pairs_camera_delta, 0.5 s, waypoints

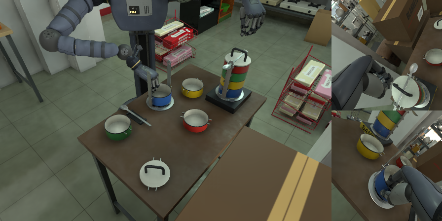R -62 -111 1105, 13 75 65, 91 17 -38, 0, tips 18 41 123, 21 55 127, 5 48 122, -13 46 121, -27 51 109. L 313 -310 883, 0 72 69, -25 -67 70, 0, tips 13 -42 120, 22 -46 124, 4 -48 124, -12 -51 122, -27 -53 109. Camera 734, 0 -73 -69

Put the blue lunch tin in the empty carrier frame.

R: position x=+0 y=+3 z=+4 rotation rx=+0.0 ry=+0.0 rz=+0.0 thumb thumb_x=-6 thumb_y=+36 thumb_z=-22 index index_x=-3 index_y=-29 index_z=-15 middle middle_x=+0 middle_y=-5 middle_z=-3 ring ring_x=+2 ring_y=-4 ring_z=-3 little little_x=+0 little_y=-2 little_z=-1 | L: position x=+0 y=+0 z=+0 thumb thumb_x=+1 thumb_y=-4 thumb_z=-2 index index_x=+0 index_y=+0 index_z=+0 middle middle_x=+0 middle_y=+1 middle_z=+0 ring ring_x=+0 ring_y=+0 ring_z=+0 little little_x=+0 little_y=+0 little_z=+0
